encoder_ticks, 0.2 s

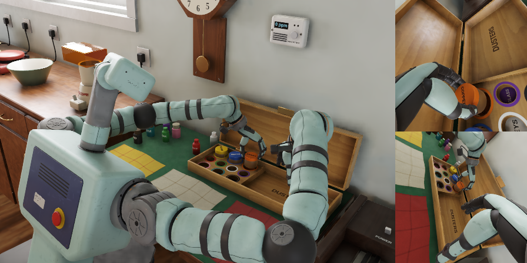R joints 4 102 43 108 146 -88 9, 481 -350 202, 0 0 -100, 70 72 0, 81, tips 13 -10 103, 18 89 104, 3 90 105. L joints 107 21 -59 54 99 -73 18, 682 -108 70, 0 0 -100, -56 83 0, 40, tips 13 -13 105, 18 -65 105, 3 -66 105. Torso joints 81. Base. Camera -282 -744 733, 66 61 -45, 68 -73 0
2099,3209,2536,3278,3704,1045,2151,81,13,-10,103,18,89,104,3,90,105,3269,2282,1377,2663,3176,1215,2258,40,13,-13,105,18,-65,105,3,-66,105,81,0,0,2048

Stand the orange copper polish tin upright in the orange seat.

2099,3209,2536,3278,3704,1046,2151,81,13,-10,103,18,89,104,3,90,105,3262,2286,1375,2676,3170,1219,2264,25,14,-30,102,18,-54,103,3,-59,103,81,0,0,2048
